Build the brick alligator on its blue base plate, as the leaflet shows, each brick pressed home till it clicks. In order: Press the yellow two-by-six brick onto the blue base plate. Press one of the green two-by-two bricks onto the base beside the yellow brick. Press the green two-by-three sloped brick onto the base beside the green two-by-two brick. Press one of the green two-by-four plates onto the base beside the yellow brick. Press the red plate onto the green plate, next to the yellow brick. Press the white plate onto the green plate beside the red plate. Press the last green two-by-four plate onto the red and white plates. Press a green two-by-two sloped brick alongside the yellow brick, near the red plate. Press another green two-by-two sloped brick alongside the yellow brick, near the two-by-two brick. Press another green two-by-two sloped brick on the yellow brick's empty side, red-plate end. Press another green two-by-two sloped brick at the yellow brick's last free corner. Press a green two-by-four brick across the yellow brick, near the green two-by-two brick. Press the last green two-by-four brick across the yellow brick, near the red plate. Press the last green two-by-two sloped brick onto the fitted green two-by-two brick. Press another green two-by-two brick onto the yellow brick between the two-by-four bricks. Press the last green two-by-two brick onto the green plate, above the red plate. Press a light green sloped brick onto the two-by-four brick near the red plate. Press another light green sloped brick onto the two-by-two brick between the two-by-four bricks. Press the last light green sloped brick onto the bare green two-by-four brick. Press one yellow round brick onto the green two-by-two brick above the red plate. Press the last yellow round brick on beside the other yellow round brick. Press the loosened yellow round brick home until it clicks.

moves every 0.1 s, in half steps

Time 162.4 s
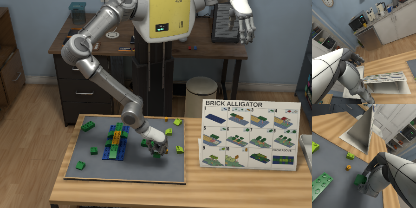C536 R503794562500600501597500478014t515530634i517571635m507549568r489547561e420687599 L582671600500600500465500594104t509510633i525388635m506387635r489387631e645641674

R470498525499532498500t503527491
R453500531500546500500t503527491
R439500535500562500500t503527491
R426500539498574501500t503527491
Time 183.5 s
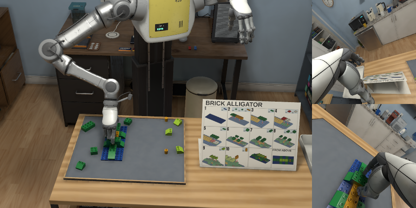C536 R453793585500600500493500400024t514522634i517579635m507547580r489543571e379716650 L581671600500600500465500594104t509510633i525388635m506387635r489387631e645641674

Rt500502500
Rt501505500i500496500
hold
Rt501504500
Rt501503500i500499500
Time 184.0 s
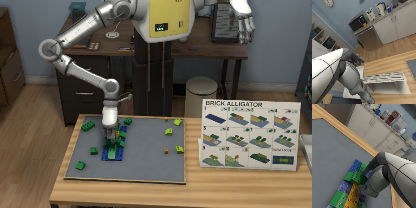C536 R453793585500600500493500400018t515528634i517576635m507547580r489543571e379716650 L581671600500600500465500594104t509510633i525388635m506387635r489387631e645641674

Rt500503500i499501500
Rt500503500
Rt501503500i500501500
Rt500503500
Rt500503500
Rt500503499i500495499
Rt501514496i502484497m500500497r500500498
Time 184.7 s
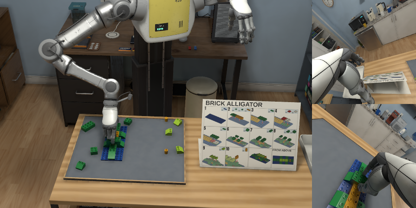C536 R453793585500600500493500400014t515532634i517577635m507547580r489543571e379716650 L581671600500600500465500594104t509510633i525388635m506387635r489387631e645641674

Rt502523492i503475493r500500497
Rt502526491i503474492m500500496r500500497
Rt502524492i503477493m500500497r500500497
R500502504t501515495i502484495m500500497r500500497
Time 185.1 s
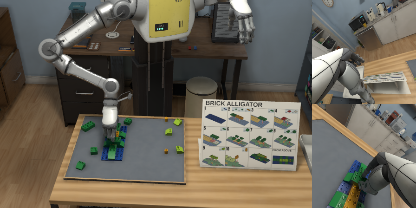C536 R453792585500600500493500400004t517538633i517569634m507547576r489543568e379716649 L581670600500600500465500594104t509510633i525388635m506387635r489387631e645641674

R500506504500500500500t501515495i503485495m500500497r500500497
Rt501515495i503484495m500500497r500501497
Rt501517494i503483495m500500497
Rt501518493i502482494m500500497r500501498
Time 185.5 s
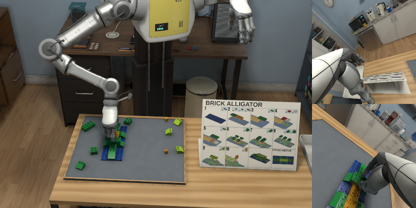C536 R453792585500600500493499400003t517539633i517569634m507547572r489544564e379716650 L581671600500600500465500594104t509510633i525388635m506387635r489387631e645641674

R502500504t501519492i502481493m500501498r500501498
R500496504t502520492i503480493m500501498
R499488503t502521492i504478492r500501498
R500482504t502521491m500501499r500501499
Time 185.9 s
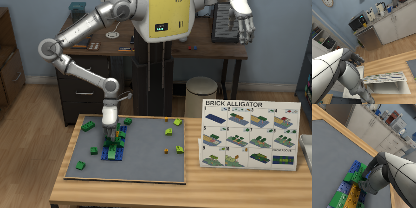C536 R453792585500600500493500400004t517539633i517569634m507548569r489545562e379715650 L581671600500600500465500594104t509510633i525388635m506387635r489387631e645641674

R502486504t502521491m500500499
Rt502521491r500501499
Rt502521491m500500499
Rt502521491
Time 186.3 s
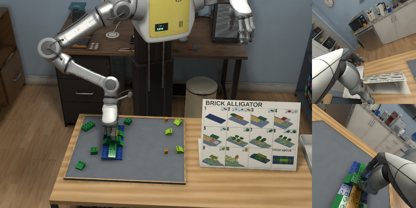C536 R453790585500600500493500400004t517539633i519569634m507548568r489547560e379714649 L581670600500600500465500594104t509510633i525388635m506387635r489387631e645641674

R501496502t502521491
Rt502521491
Rt502521491
R501502502t502521491
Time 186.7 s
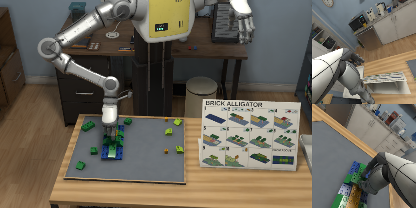C536 R453790585500600500493500400004t517539633i519569635m507549568r489547560e379714649 L581671600500600500465500594104t509510633i525388635m506387635r489387631e645641674

R501506502t502521491
R502504504t502521491
R502502504t502521491
Rt502521491
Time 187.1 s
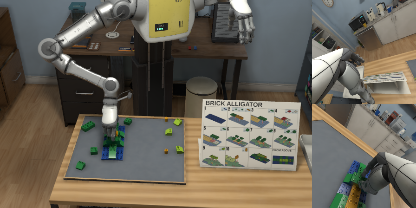C536 R453791585500600500493500400004t517539633i519569635m507549568r489547560e379715650 L581670600500600500465500594104t509510633i525388635m506387635r489387631e645641674

Rt502521491
Rt502521491
R502502504t502521491e503498492
R501504502t502521491
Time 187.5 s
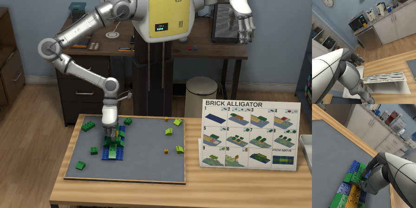C536 R453792585500600500493500400004t517539633i519569635m507549568r489547560e379715649 L581671600500600500465500594104t509510633i525388635m506387635r489387631e645641674

R501504502t502521491
R504504503t502520492
Rt501513495i501486495m500499503r500499502
Rt499498499i499498499m500499506r500497507
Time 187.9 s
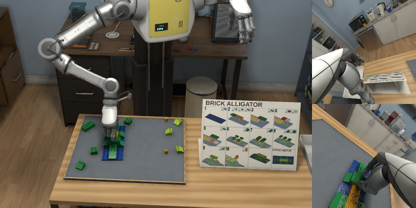C536 R453792585500600500493500400004t517539633i519569634m507548568r489546560e379715649 L581670600500600500465500594104t509510633i525388635m506387635r489387631e645641674

Rt498487501i498507501m500498509r500498507
Rt497485502i497509501m499498509r500499506
Rt497485502i498511502m499500503r500499506
Rt499494501i498509501m500500502r500499504
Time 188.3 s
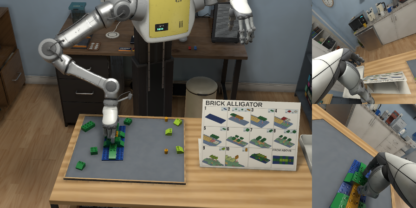C536 R453793585500600500493500400021t514524634i516577635m507546578r489544569e379715649 L582671600500600500465500594104t509510633i525388635m506387635r489387631e645641674

Rt500499500i500502500m500501502
Rt500502500i500498500
hold
Ri500498500
hold
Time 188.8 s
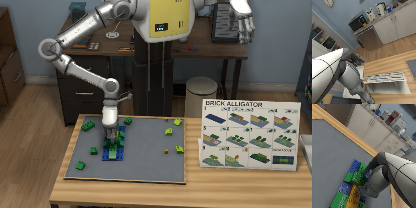C536 R453793585500600500493500400022t514524634i516578636m507547580r489543571e379715649 L581670600500600500465500594104t509510633i525388635m506387635r489387631e645641674

hold
R501480502
R501464502
R501472502
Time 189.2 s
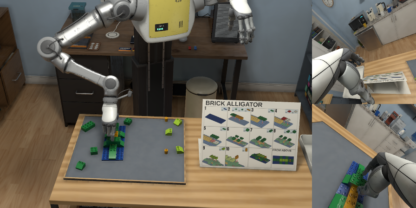C536 R453788585500600500493500400022t514524634i516578636m507547580r489543571e378713649 L581671600500600500465500594104t509510633i525388635m506387635r489387631e645641674

hold
R501496502
hold
hold
Re505532520
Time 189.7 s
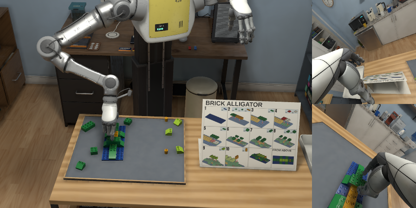C536 R453788585499600500493500400022t514524634i516578636m507547580r489543571e378712648 L581671600500600500465500594104t509510633i525388635m506387635r489387631e645641674

R504498503e510564544
Re517582556
Re524588561
Re533590562
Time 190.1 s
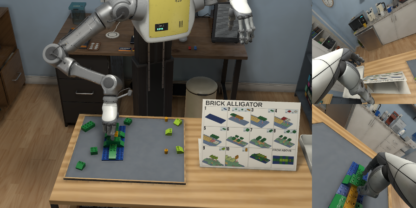C536 R453788585500600500493500400022t514524634i516578636m507547580r489543571e381728660 L581670600500600500465500594104t509510633i525388635m506387635r489387631e645641674

Re543588559
R501498502e554588559
R501498502498500501500e564588556
Re574584554
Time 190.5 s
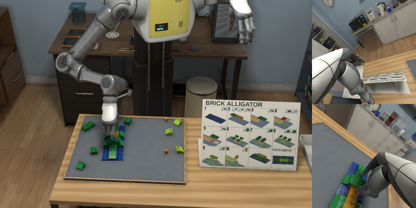C536 R453788585500600500493500400022t514524634i516578636m507547580r489543571e392746673 L581671600500600500465500594104t509510633i525388635m506387635r489387631e645641674

Re585580549
Re593574542
Re599568537
Re605560530
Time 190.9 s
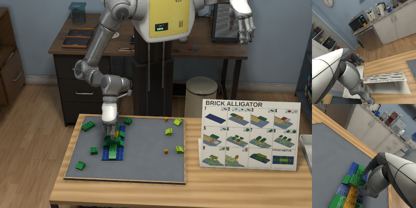C536 R453788585500600500493500400022t514524634i516578636m507547580r489543571e411762683 L581671600500600500465500594104t509510633i525388635m506387635r489387631e645641674

Re596548521
hold
R501498502e520508500
hold
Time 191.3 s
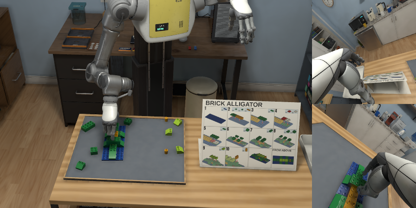C536 R453788585500600500493500400022t514524634i516578636m507547580r489543571e424768687 L582671600500600500465500594104t509510633i525388635m506387635r489387631e645641674

hold
hold
R496498506500496500500t500498500i500501500
R487500515500490500500
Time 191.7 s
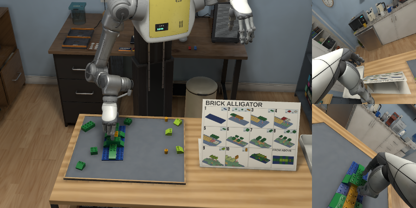C536 R453788586500600500496500400023t514523634i516578636m507547580r489543571e423768687 L582671600500600500465500594104t509510633i525388635m506387635r489387631e645641674

R465500534500476500500
R446502554500460500500
R428500572500444500500
R415498582500436500500
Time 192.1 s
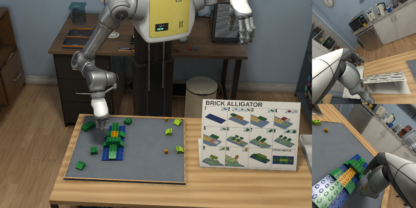C536 R440789598499600500529500404024t514522634i516579636m507547580r489543571e405758699 L581670600500600500465500594104t509510633i525388635m506387635r489387631e645641674

R411498588501432497500
R413500587501432497500
R425512575501442497500e399354534
R438524560501452497500e433384512
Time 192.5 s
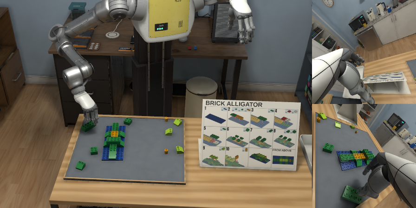C536 R423791615500600499568500427024t514522634i516579636m507547580r489543571e377727712 L581670600500600500465500594104t509510633i525388635m506387635r489387631e645641674

R459524539500468500500e460428499
R477520522500484500500
R492510511
hold
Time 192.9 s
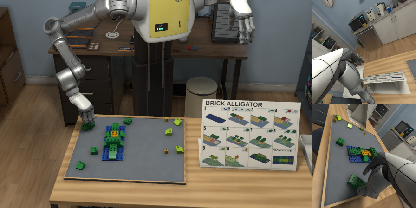C536 R418794619500600499576499435024t514522634i516579636m507547580r489543571e372717712 L581671600500600500465500594104t509510633i525388635m506387635r489387631e645641674

hold
hold
R501504502501502502500
R501510502503504501500
R501518502502504499500
